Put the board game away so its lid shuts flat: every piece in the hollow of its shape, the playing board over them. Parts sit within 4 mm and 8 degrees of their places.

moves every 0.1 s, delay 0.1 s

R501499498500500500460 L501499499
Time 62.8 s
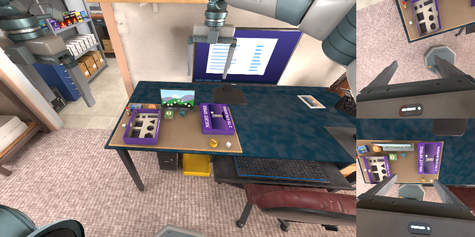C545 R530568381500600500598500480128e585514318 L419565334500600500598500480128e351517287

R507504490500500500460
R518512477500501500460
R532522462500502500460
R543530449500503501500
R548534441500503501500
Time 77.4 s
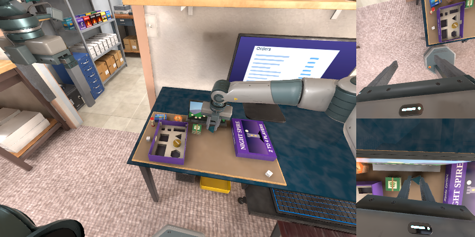C545 R545640373506598518596500471029e610550316 L419565334500600500598500480128e351517288

R493470496
R478464492500498500500
R461467486500496500500
R447475483500494500500
R439484479500494500500
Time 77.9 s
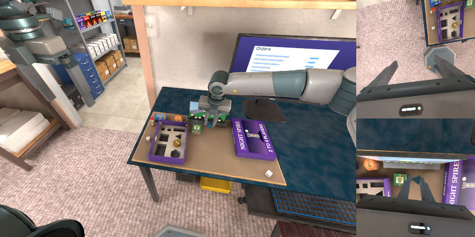C545 R539629372505598518596500473029e607544317 L419565334500600500598500480128e350517288

R436487479500493500500
R436488479500493501500e453491515
R438489479500493501500e453491513
R446494482500494501500e456496511
R461501486e468504508
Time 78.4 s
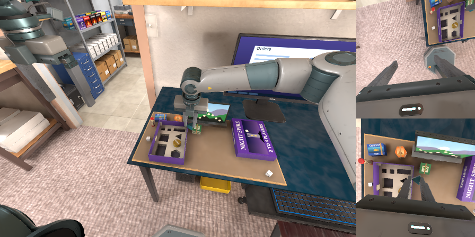C545 R512623363504598519598500483029e588539324 L419565334500600500598500480128e351517288

R477505492
R490505496500499501500
hold
hold
hold
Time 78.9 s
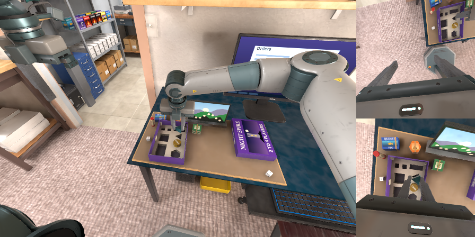C545 R501625360502598519599500486029e580541326 L419565334500600500598500480128e351517288

hold
R501510498500499499500
R501520498
R501528498
R501528499
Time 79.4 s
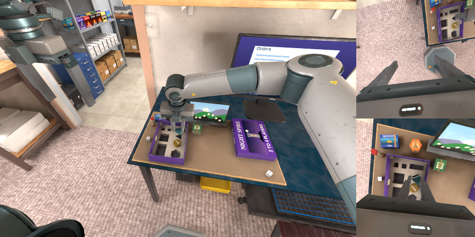C545 R501629359503598518599499487029e579542326 L419565334500600500598500480128e351517288

R501522499
R500516499
R500511499
R501510499
R501506499
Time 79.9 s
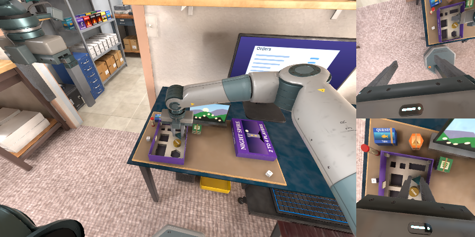C545 R501638359503598519599499487029e578549327 L419565334500600500598500480128e351517288

hold
hold
hold
R501499499500500500510
R501499499500500500505
hold
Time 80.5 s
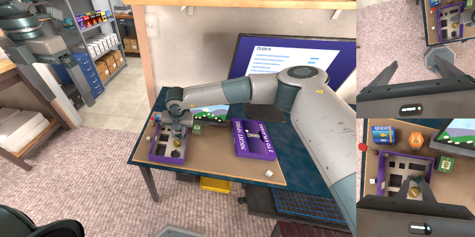C545 R501639359503598518599499487039e578550327 L419565334500600500598500480128e351517288

hold
R500493499
R500483499
R505469497
R514457492500503501500
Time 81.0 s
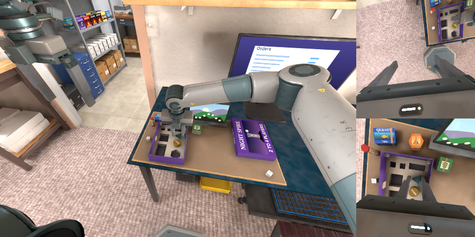C545 R501636359503598519599499487034e578549327 L419565334500600500598500480128e351517288

R531459484499507502500
R550474475498512503500
R565491468496515503503e564491479
R571501464496517503500
R572503463495517503500
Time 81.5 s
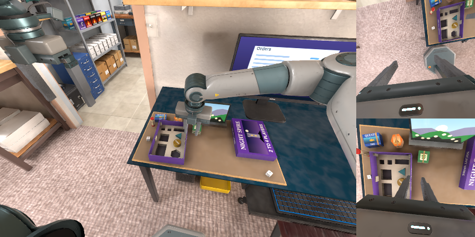C545 R519624351502599516596503473037e595540322 L419565334500600500598500480128e351517288

R573503462495517502500
R573503462495518502500
R573503462495518502500
R573504463495518502500e565504448
R573504463495517502500e561503443
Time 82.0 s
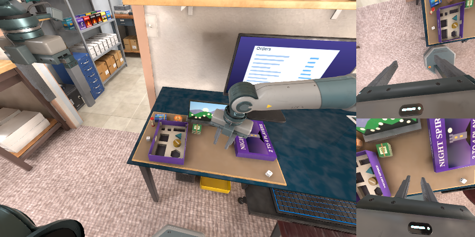C545 R553626333501600509584504447037e631542300 L419565334500600500598500480128e350517288

R573503463496517501500e556502439
R573503463496517501500
R571503464496517500500
R569504465495517501500
R558509470496514500500
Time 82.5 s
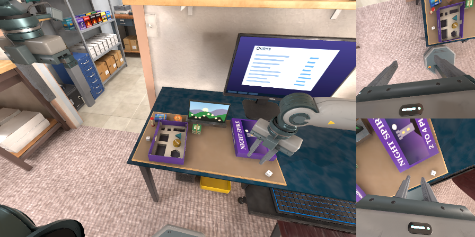C545 R581627319500600504570503428037e651543277 L419565334500600500598500480128e350517288

R542516478497510500500
R523518488498505499500e510507480
R510512495
R503504498500501499500
hold
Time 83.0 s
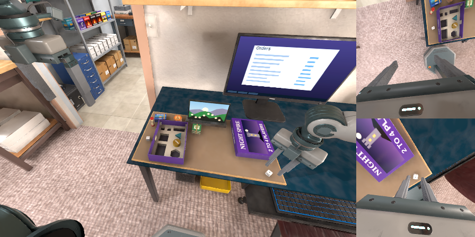C545 R595633312500600500561500421037e659547260 L419565335500600500598500480128e350517288

hold
hold
R499510499
R499520499
R499526498
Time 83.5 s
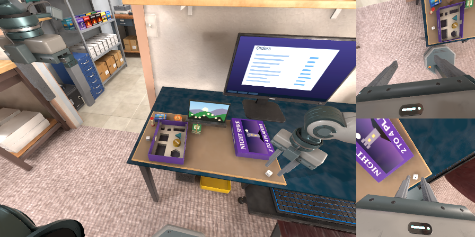C545 R595634312500600500560500420037e659547260 L419565335500600500598500480128e350517288

R500523499
R499515499
hold
hold
R500499499500500500477
